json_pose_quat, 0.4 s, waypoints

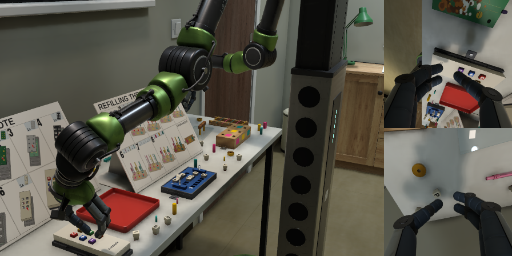R 537 -344 72, 20 15 -97, -1 99 15, 18, tips 0 -18 145, 12 18 147, -12 17 147. L 202 703 92, -11 -32 -94, 97 15 -17, 18, tips 0 18 146, 12 -17 147, -12 -17 147. Base. Camera -381 1338 604, 44 -84 -31, -88 -47 1
{"right": {"position": [0.537, -0.344, 0.072], "rotation": [0.098, 0.000, 0.992, 0.074], "gripper": 0.018, "thumb": [0.000, -0.018, 0.145], "index": [0.012, 0.018, 0.147], "middle": [-0.012, 0.017, 0.147]}, "left": {"position": [0.202, 0.703, 0.092], "rotation": [0.060, 0.630, 0.757, -0.163], "gripper": 0.018, "thumb": [0.000, 0.018, 0.146], "index": [0.012, -0.017, 0.147], "middle": [-0.012, -0.017, 0.147]}, "base": [0.000, 0.000, 0.000]}

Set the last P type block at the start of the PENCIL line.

{"right": {"position": [0.553, -0.364, 0.027], "rotation": [0.105, 0.025, 0.992, 0.063], "middle": [-0.012, 0.016, 0.147]}, "left": {"thumb": [0.000, 0.019, 0.146], "index": [0.012, -0.017, 0.146]}}
